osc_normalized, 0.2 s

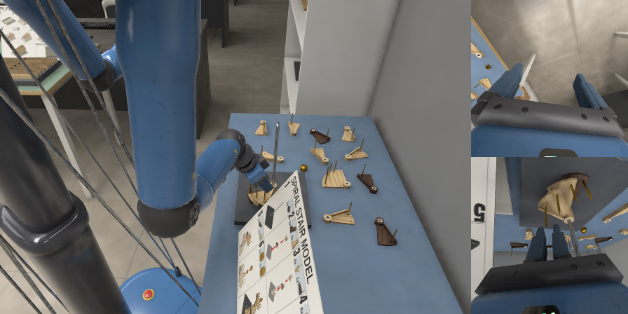R 383 -207 862, 43 -26 -86, 52 85 0, 16. L 516 359 998, 0 0 -100, 0 100 0, 94. Base. Camera -225 -547 1544, 62 46 -64, 59 -81 -2

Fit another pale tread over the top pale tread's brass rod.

[0.003, -0.022, 0.261, 0.002, -0.003, -0.098, 0.66, 0.000, 0.000, 0.000, 0.000, 0.000, 0.000, -1.00, 0.000, 0.000, 0.000]
